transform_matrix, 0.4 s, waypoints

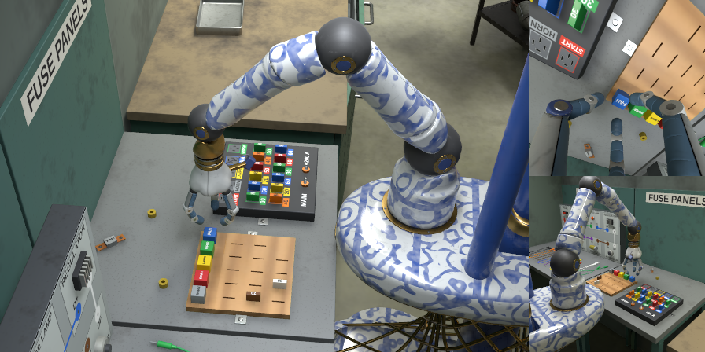R 496 85 82, -1 0 -100, -12 99 1, 43, tips 0 -29 147, 25 15 146, -26 15 147. Base. Camera 181 1155 1212, 14 -72 -68, -98 -20 1
matrix: -0.992 -0.124 -0.014 0.496 -0.124 0.992 0.005 0.085 0.014 0.006 -1.000 0.082; gripper: 0.043; thumb: 0.000 -0.029 0.147; index: 0.025 0.015 0.146; middle: -0.026 0.015 0.147
base: 0.000 0.000 0.000

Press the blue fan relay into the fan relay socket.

matrix: -0.992 -0.124 -0.010 0.501 -0.124 0.992 0.011 0.099 0.008 0.012 -1.000 0.062
